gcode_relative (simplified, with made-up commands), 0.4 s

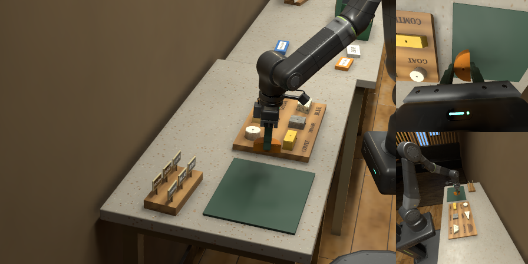R 519 148 99, 0 0 -100, 15 99 0, 37. Base. Camera 757 1748 991, -2 -88 -48, -100 1 3

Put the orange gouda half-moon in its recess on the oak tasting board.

G91 G1 X-12.3 Y-93.9 Z0.2 A0.1 B-0.1 C21.8 S35.7
